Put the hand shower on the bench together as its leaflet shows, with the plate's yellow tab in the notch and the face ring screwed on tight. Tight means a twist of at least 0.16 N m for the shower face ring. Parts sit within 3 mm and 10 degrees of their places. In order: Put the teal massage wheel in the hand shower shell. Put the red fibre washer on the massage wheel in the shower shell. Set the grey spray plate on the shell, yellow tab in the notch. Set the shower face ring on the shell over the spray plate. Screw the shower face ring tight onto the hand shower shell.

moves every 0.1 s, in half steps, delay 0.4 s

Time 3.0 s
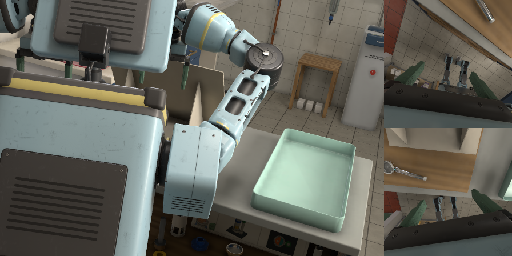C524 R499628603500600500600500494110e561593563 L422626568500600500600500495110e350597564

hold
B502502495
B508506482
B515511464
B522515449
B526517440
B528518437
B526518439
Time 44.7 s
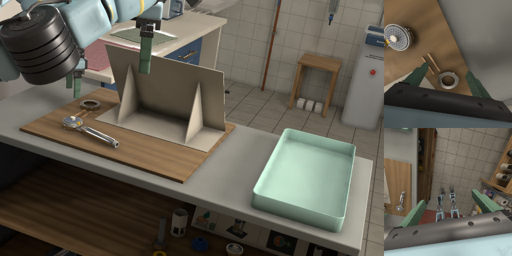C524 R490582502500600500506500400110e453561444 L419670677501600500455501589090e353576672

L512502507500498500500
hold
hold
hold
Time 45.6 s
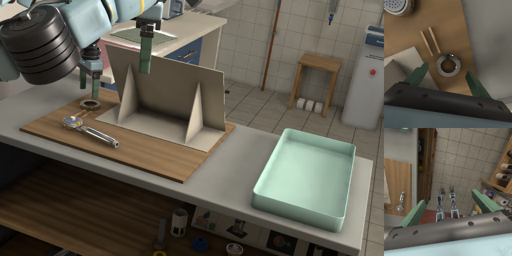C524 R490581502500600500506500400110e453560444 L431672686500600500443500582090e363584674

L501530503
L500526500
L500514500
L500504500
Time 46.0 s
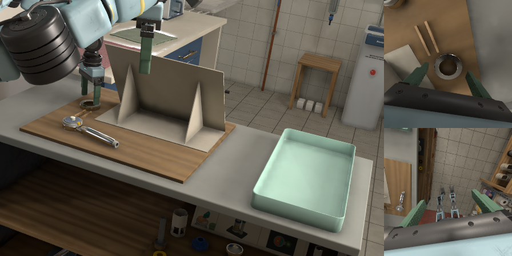C524 R490582502500600500506500400110e453561444 L432679688500600500443500582090e367587675

hold
L500500500500500500472
hold
hold
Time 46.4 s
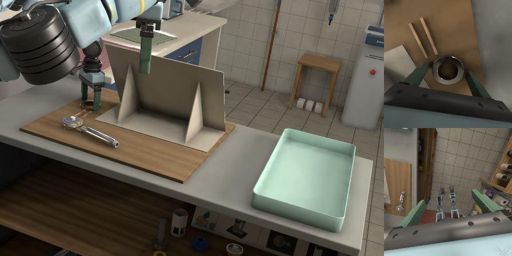C524 R490582502500600500506500400110e453560444 L433684688500600500443500582090e369589675

hold
hold
hold
L495476502
L486452503500498500500
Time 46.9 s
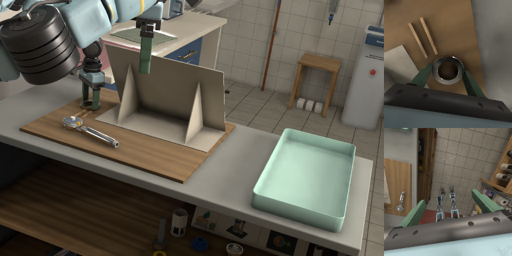C524 R490582502500600500506500400110e453560444 L433684688500600500443500582073e369589675

L471436498500484500500
L455434490500468500500e441458493
L444452479500446500500
L438476466497426501500
L448490461497418501500
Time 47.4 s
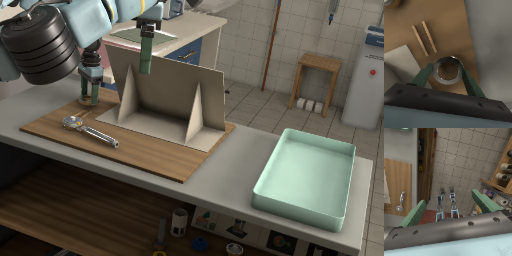C524 R490582502500600500506500400110e453560444 L430677688500600500441500581073e366586675

L466494460497418501500
L482496457497418501500
L495498457499418502500e494500498
L506498455499416502500e504508501
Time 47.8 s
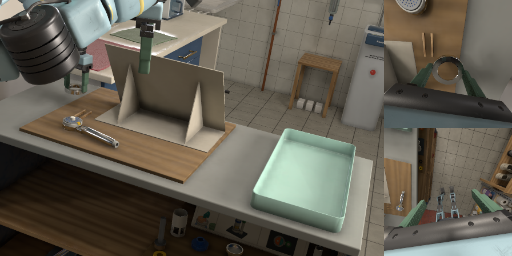C524 R490582502500600500506500400110e453560444 L420668684500600500415500553073e353576672

L515500454497416501500e511510504
L521500455497418501500e517514506
L528500453499418502500
L531500452499416502500
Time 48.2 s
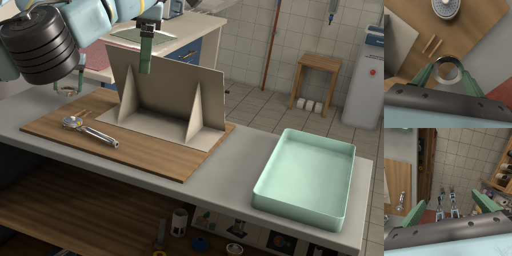C524 R490582502500600500505500400110e453560444 L415667675500600501400500493073e349573671

L530502454499416502500
L530502454499418502500
L530500454498418499500
L530500454498418499500
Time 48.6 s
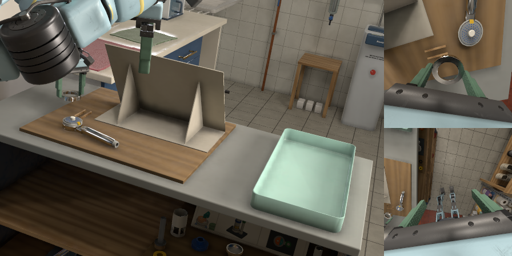C524 R490581502500600500506500400110e453560444 L420667663500600500429500429073e353576672

L529500455499420502500
L525500460499430502500
L520500469500444500500
L514500480500460500500
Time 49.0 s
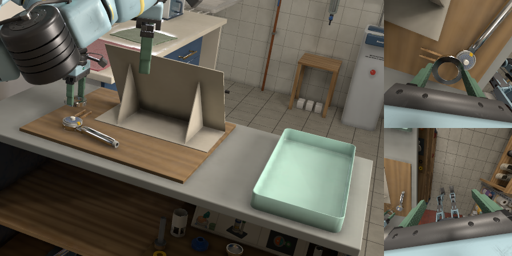C524 R490582502500600500506500400110e453560444 L427668653500600500484500401073e360581674

L507500486500474500500
L505500493500486500500
hold
hold
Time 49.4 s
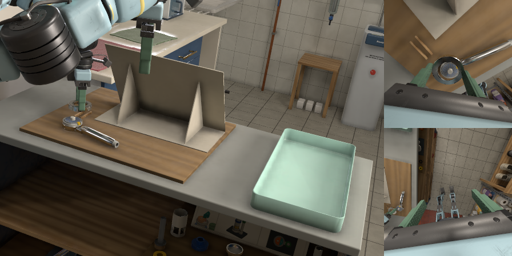C524 R490582502500600500506500400110e453560444 L432668645500600500532500405073e367586675

hold
hold
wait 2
L489516494
L476530489
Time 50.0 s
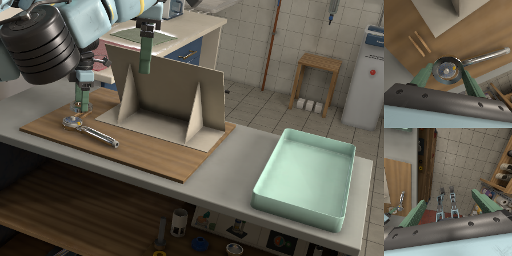C524 R490582502500600500506500400110e453560444 L433668644500600500541500409073e368587675

L473534488
L478530492
L485526494
L493520495
L499516497
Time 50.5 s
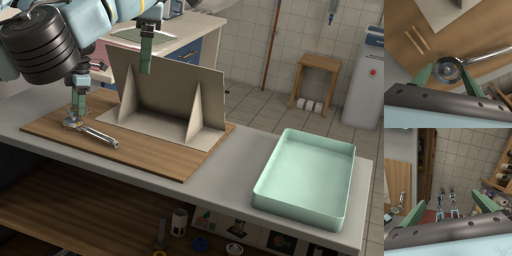C524 R490582502500600500506500400110e453560444 L430672642500600500541500409073e368587675

L500514500
L499508502
L500504500
hold
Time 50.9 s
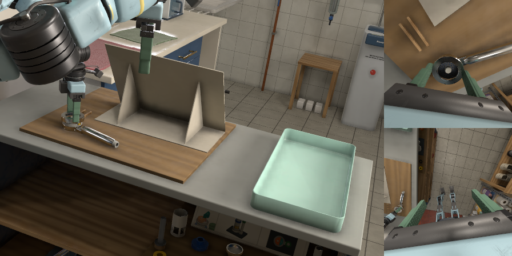C524 R490582502500600500506500400110e453560444 L427677641500600500541500409073e368587675

hold
L500504500498524499500
L501506498498552499500
L501508498498582499500
L501510498498604499500
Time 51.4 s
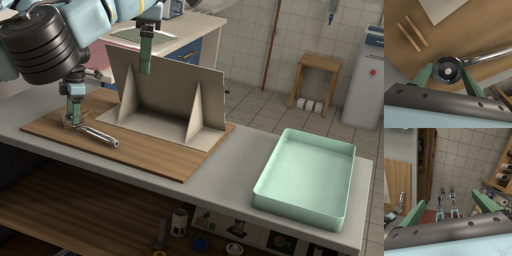C524 R490582502500600500506500400110e453560444 L427678641500600501540501409073e369588675

L501510498498614499500
L500508500498616499500
L500508500498616499500
L500508500498616499500
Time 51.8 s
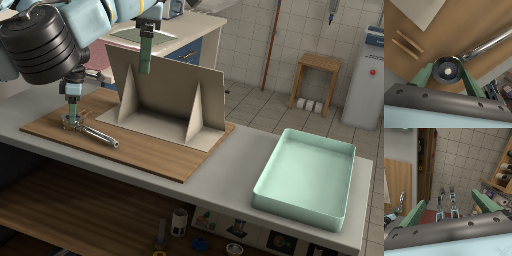C524 R490582502500600500506500400110e453560444 L427678641500600501515501401073e369588675

L500508500498616499500
L500508500500616500500
L500508500501616498500
L502508501501616498500
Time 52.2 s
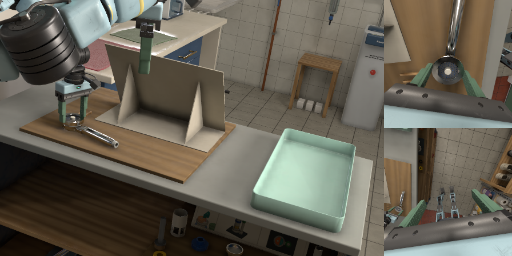C524 R490582502500600500506500400110e453560444 L427679641500600501427501431073e369588675

L502508501501616498500
L502508501499616497500
L502508501499618497500
L502508501500618496500
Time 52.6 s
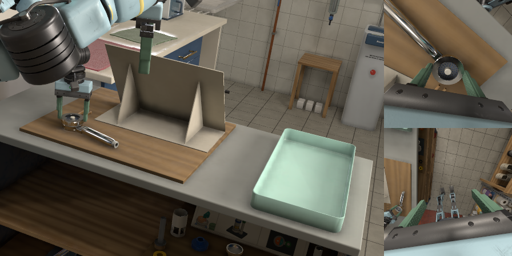C524 R490582502500600500506500400110e453560444 L427679641500600500401500512073e369588675

L502508501500616496500
L502508501499612497500
L502504501499592497500
L502502501499566497500
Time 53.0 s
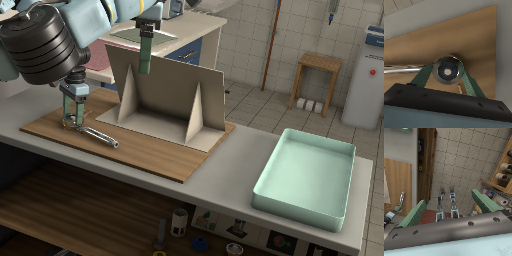C524 R490582502500600500506500400110e453560444 L427679641499600501446499584073e369588675

L503502499498536499500
hold
hold
hold
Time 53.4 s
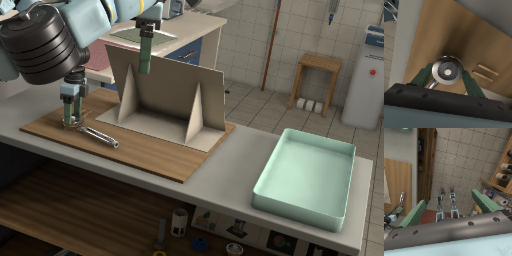C524 R490582502500600500506500400110e453560444 L427679641500600501523499597073e369588675

L502498501498478499512
L502496501498452499500
L500496500499424502500
L500498500499402502500
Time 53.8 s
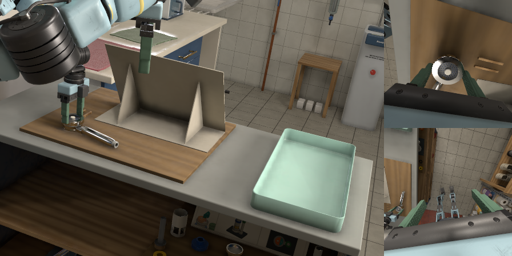C524 R490581502500600500506500400110e453560444 L427679641500600501538500593073e369588675

L500500500499392502500
L500500500499392502500
L500500500499392502500
L500500500499390502500
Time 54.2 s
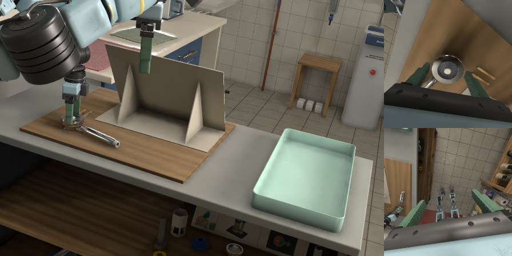C524 R490581502500600500505500400110e453560444 L428678641500600500504500600085e369587675

L500500500499390502500
L500502500499392502500
L500502500499392502500
L500500500499390502500
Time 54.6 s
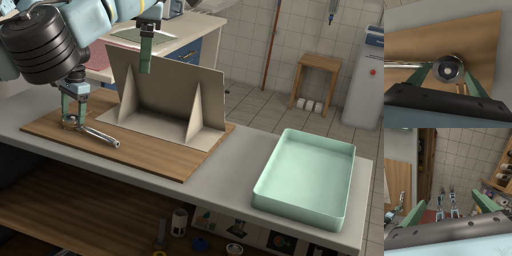C524 R490581502500600500506500400110e453560444 L428678641500600500422500563085e369587675

L500500500499390502500
L500500500499392502500
L500500500499390502500
L500500500499390502500
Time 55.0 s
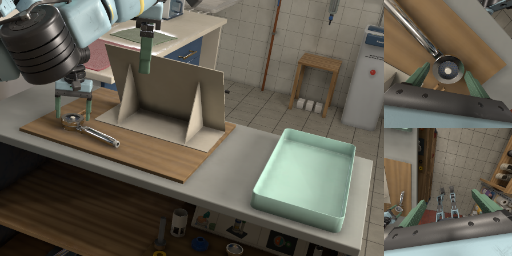C524 R490581502500600500506500400110e453560444 L428678641500600500401500485085e369587675

L500500500499392502500
L498500499499392502500
L498500499499390502500
L500500500499390502500
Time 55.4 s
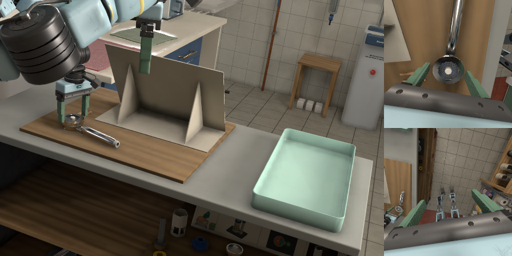C524 R490581502500600500506500400110e453560444 L428678641500600500445500416085e369587675

L502500501497392501500
L500500500497392501500
L500500500499390502500
L500500500499390502500
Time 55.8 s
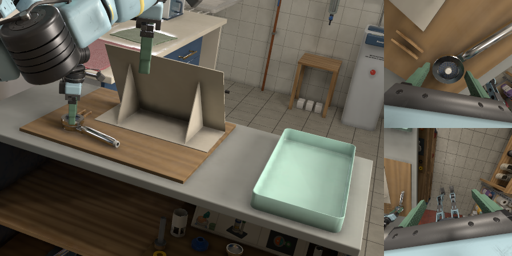C524 R490581502500600500506500400110e453560444 L427678641500600500525500403085e369587675

L500500500499392502500
L500500500499396502500
L500500500499414502500
L500500500499438502478
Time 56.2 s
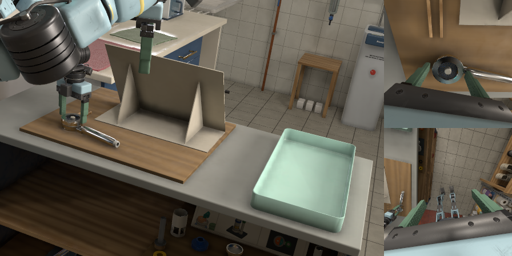C524 R490581502500600500506500400110e453560444 L428678641500600500583500444085e369587675

L500500500500468500500
L500502500500496500500
L500504500500524500500
L500506500501548498500
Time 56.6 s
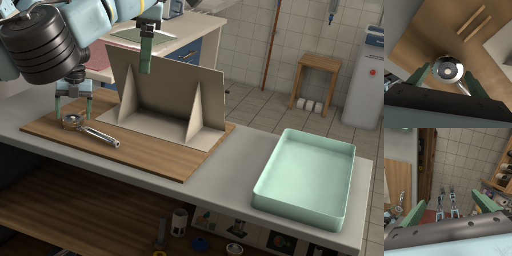C524 R490582502500600500506500400110e453560444 L428678641500600500598500522083e369587675

L500508500501578498500
L500510500501602498500
L500510500501610498500
L498510499499610497500
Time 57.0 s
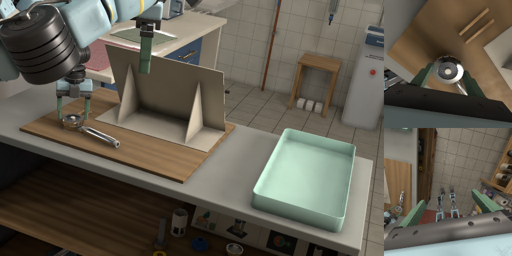C524 R490581502500600500506500400110e453560444 L428678641500600500598500518073e369587675

L498510499499612497500
L498510499499612497500
L498510499499612497500
L498510499499612497500
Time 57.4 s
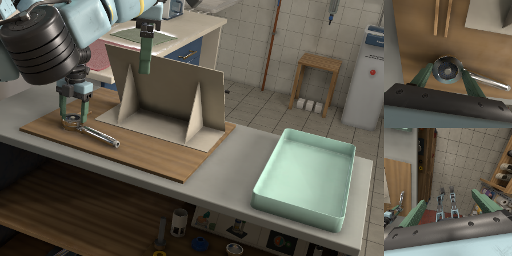C524 R490582502500600500506500400110e453560444 L428678641499600500590501456073e369587675

L497510501499612497500
L497510501498612499500
L497510501500612500500
L497510501500612500500
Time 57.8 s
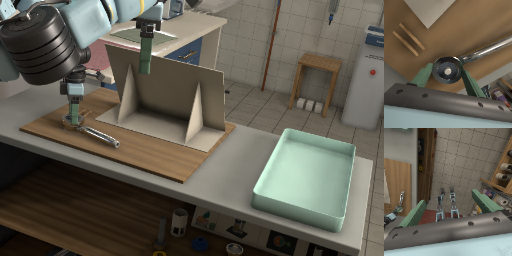C524 R490582502500600500506500400110e453560444 L428678641500600501517501401073e370587675

L497510501500612500500
L497510503501612498500
L499510504501612498500
L499510504501610498500
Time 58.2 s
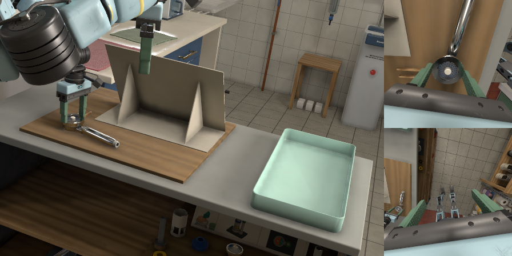C524 R490582502500600500506500400110e453560444 L428678641500600500447501415073e369587675

L499510504501610496500
L499510502501612496500
L501510503501612496500
Re500500500 L501508503501612496500e496508500
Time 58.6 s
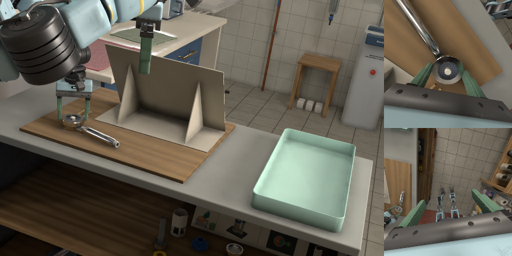C524 R490582502500600500506500400110e453560444 L428678640499600500400499494073e370587675

L501508503500612496500
L501508503500626496500
L501508503499622497500
L502508501499610497500
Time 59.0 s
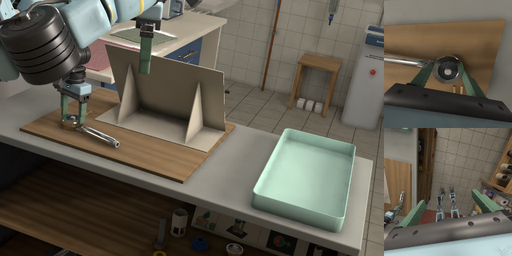C524 R490582502500600500506500400110e453560444 L427679641499600501427499568073e370587675

L502506501499588497500
L500502500499564497500
L500502500498536499500
hold
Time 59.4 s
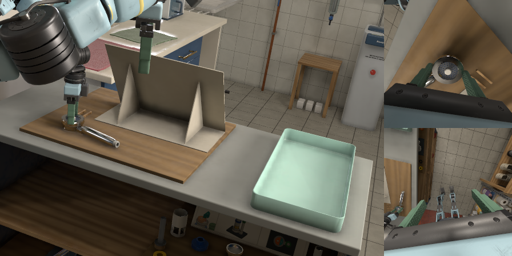C524 R490581502500600500506500400110e453560444 L427679641500600501503499600073e369588675

hold
L500500500500478500512
L500500500500452500500
L502500501497424501500
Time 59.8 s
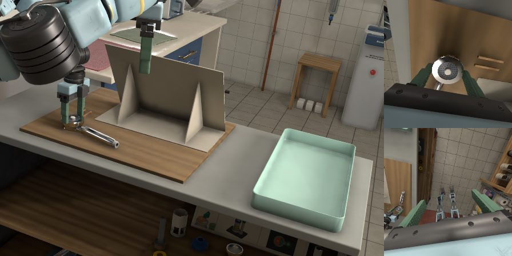C524 R490581502500600500506500400110e453560444 L427679641500600500542500591073e369588675

L500500500497402501500
L500500500499394502500
L500500500499392502500
L500500500499392502500
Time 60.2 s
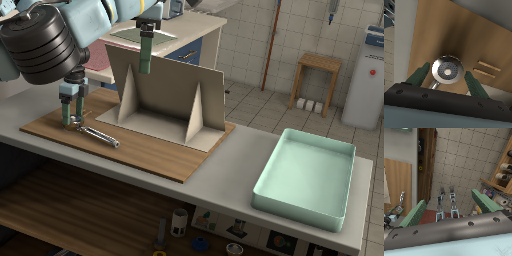C524 R490581502500600500506500400110e453560444 L427679641500600501525499597085e369588675

L500500500499392502500
L500500500499392502500
L500500500499392502500
L500500500499392502500
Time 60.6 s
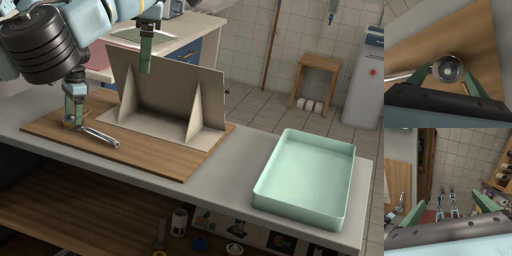C524 R490581502500600500506500400110e453560444 L428679641500600500441500581085e369587675

L500500500499392502500
L500500500499394502500
L500502500499394502500
L500502500499392502500
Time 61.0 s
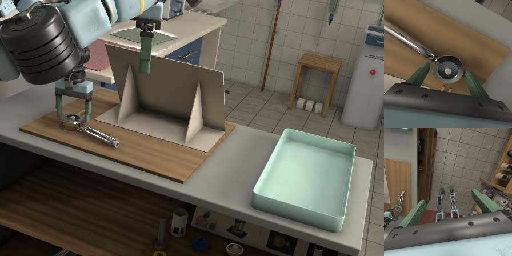C524 R490581502500600500506500400110e453560444 L428678641500600500402500521085e369587675

L500500500499392502500
L500500500499392502500
L500500500499392502500
L500500500497392501500
